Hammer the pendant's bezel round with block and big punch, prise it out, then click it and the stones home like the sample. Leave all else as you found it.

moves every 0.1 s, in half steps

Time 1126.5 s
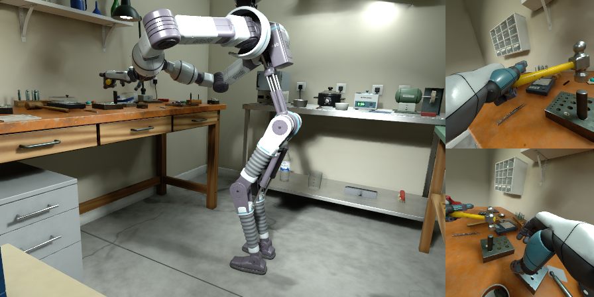C512 R362511727475584452407465488059t521518653i533598655m509598654e499502806 L352520653445580524582548531000t583381598i532449574m508447566e448457547

hold
hold
hold
L500500500
hold
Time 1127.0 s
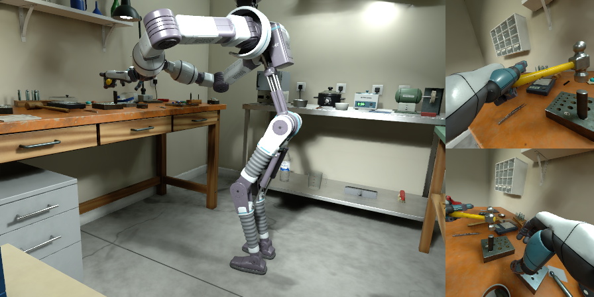C512 R362511727475584452407465488059t521518653i533598655m509598654e499502806 L352520653445580524582548531000t583381598i532449574m508447566e448457547

hold
L505434493526502502500
L507400492538502499500
L505508497499500494500
L503664510447500486500e438550561
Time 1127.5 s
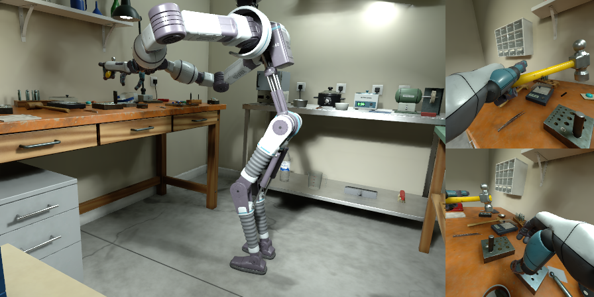C512 R362510726475584452407465487059t521518653i533598655m509598654e499502806 L354512652446578531583544535000t583381597i532449574m508447566e451455544

L496670514448500488500i501498497m499497500e436552567
L491482505508500502500e509490488
L502340483553500510500i500497495m500495497e565442435
L506388485531498506500e538464461
L507566501469500494500e469524531
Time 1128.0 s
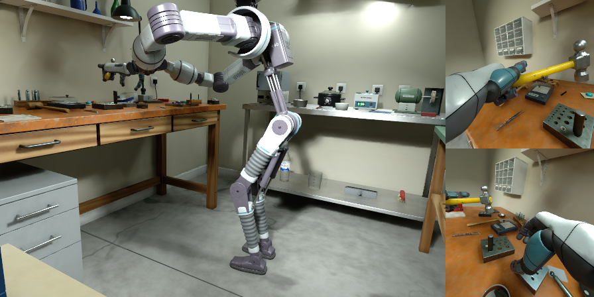C512 R362510726475584452407465487059t521518653i533598655m509598654e499501806 L353509652446576535583543536000t583381597i532449575m507447566e452453543

L498698517433500486500e424570578
L489570513479500495500e475524525
L498386492540500506500e551456447
L505342479546498509500
L511482494496500502500
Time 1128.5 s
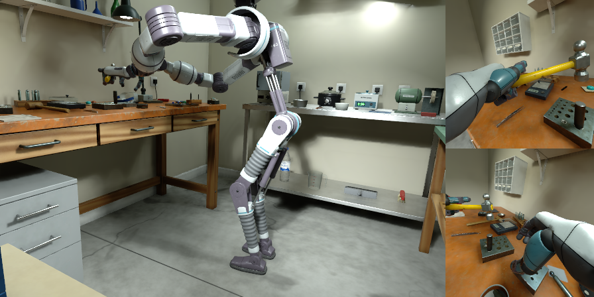C512 R361511727475584452407465488059t521518653i533598655m509598654e499501806 L352510653446577535583542536000t583381597i532450575m508447566e452454543

L506670511441500489500e431558570
L492644518
L487448505520500503500
L501330481555498509500
L510416485519498506500
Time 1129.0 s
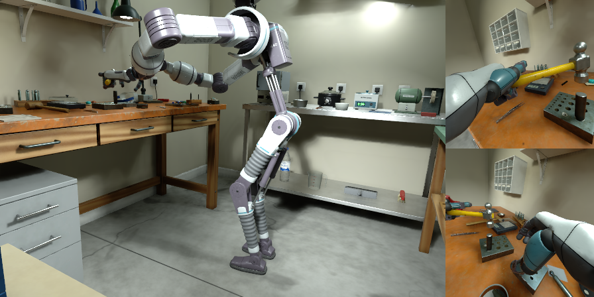C512 R361512727475584452407466488059t521518653i533598655m509598654e499502806 L352513654447578534584542536000t583381598i532450575m508447566e452455543

L510604501458500494500e455532543
L496690518438500486500e426560577
L485532510492500498500e490506510
L498364488548500508500e559448440
L507362480539498508500
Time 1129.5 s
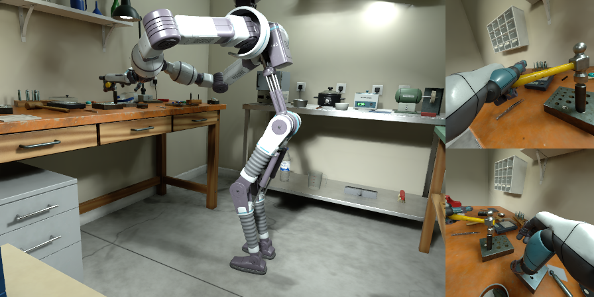C512 R360513728476584452407466488059t521518653i533598655m509598654e499502806 L352519654448580530584543533000t583381597i532450575m508447566e450456545

L511522496483500498500
L503690514436500487500e426568577
L490612515467500493500i501497497m500496500e460538543
L492414498531500506500i501498496m500497499e538466461
L505332479553498510500i500498496e566442434
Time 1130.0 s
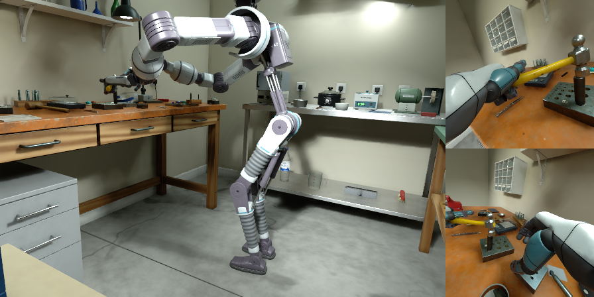C512 R360513728476584452407466488059t521518653i533598655m509598654e499502806 L352523654448582526584544531000t583381597i532450576m508447566e449457546

L510450490508498502500i500496495m499495499e511484487
L507640505449500489500e441548560
L494672519445500487500
L488494507504500500500
L500342484553500510500
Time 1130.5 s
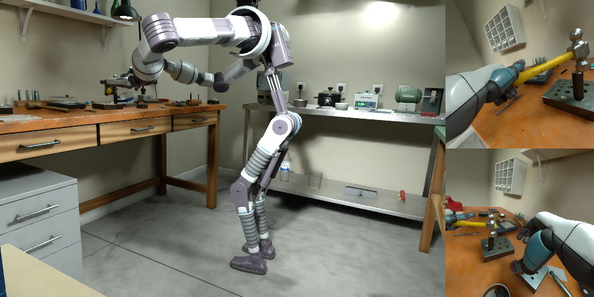C512 R361512728475584452407466488059t521518653i533598655m509598654e500502806 L353526654449583523585544529000t583380596i532449575m507447566e447459548

L509388484530498509500
L512570498470500496500e465520533
L500700516433500486500e421564580
L486572512477500495500e475522525
L494386494540500506500e550456450
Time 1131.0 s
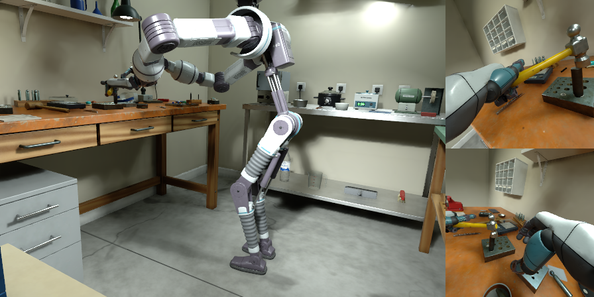C512 R362512727475584452407466488059t521518653i533598655m509598654e500502806 L353529654449584520585545527000t581378594i532449576m507447567e446460549

L506344478548498508500
L512486493496500502500
L506670511440500490500e431560570
L492646518454500491500
L489450504520500503500
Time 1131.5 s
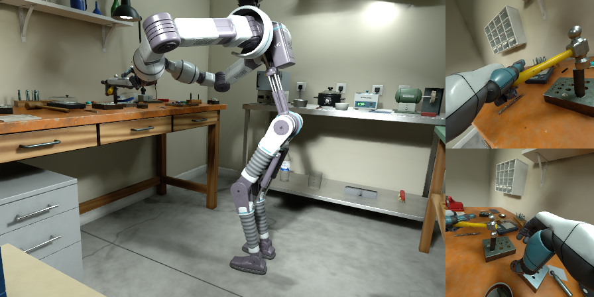C512 R363511727475584453407465488059t521518653i533598655m509598654e500502806 L354530654449584518585546526000t580377593i532449576m507447568e445461550

L502332478555498509500
L510418485521498505500
L510608501458500491500e453534547
L496692518436500487500e425562575
L485532510490500499500e490506508
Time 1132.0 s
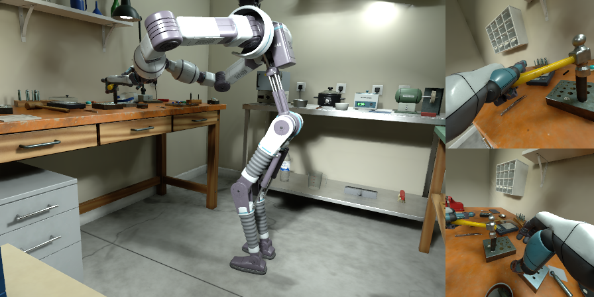C512 R363511726475584453407465488059t521518653i533598655m509598654e500502806 L354529653449584517585546526000t581378594i532449576m507447568e445461550

L499364489548500508500e559448440
L507362480539498508500
L513526495483500498500
L503692514435500485500e424568578
L488612516466500491500e458536544
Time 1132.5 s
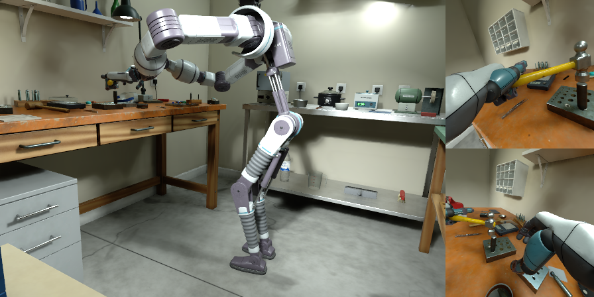C512 R364510726474584453407465488059t521518653i533598655m509598654e500502806 L355528652450585517585545527000t582379596i532449575m507447567e446460550

L490414499531500506500e538466461
L505332479551498511500e566442434
L512450489509498504500e510486490
L509640504449500489500e444550556
L493674517445500487500e437560564
